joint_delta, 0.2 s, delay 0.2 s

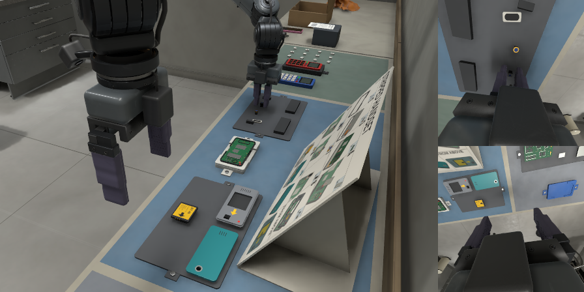R joints -64 124 12 121 -33 -12 138, 307 -385 258, 0 0 -100, 0 -100 0, 94. L joints -11 30 -17 83 -44 -54 -27, 285 310 26, 0 0 -100, -100 0 0, 20. Torso joints 731. Base. Camera 532 -689 540, -30 77 -56, 93 37 2

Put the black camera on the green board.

L500500500500500500500488 B500500500
